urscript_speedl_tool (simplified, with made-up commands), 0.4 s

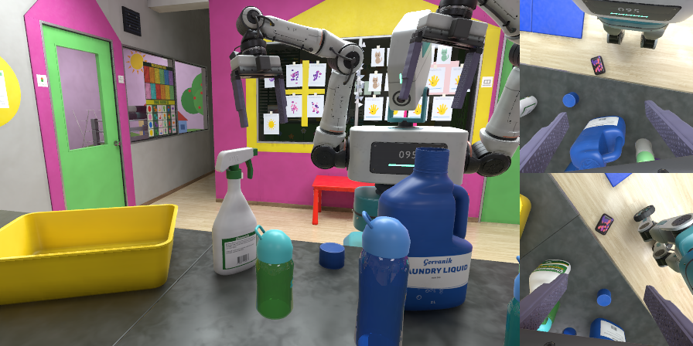R 12 39 862, 14 98 -13, 85 -5 53, 114. L 384 -14 735, -17 99 3, 99 17 3, 114. Camera 358, 0 21 98, 100 1 0

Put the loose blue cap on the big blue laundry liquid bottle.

right: speedl(in_tool([-0.054, 0.001, 0.131, 0.06, -0.46, -1.83]), a=5)
right: rq_move(45)
left: speedl(in_tool([-0.092, -0.022, 0.012, 0.45, 0.15, -0.76]), a=5)
left: rq_move(44)
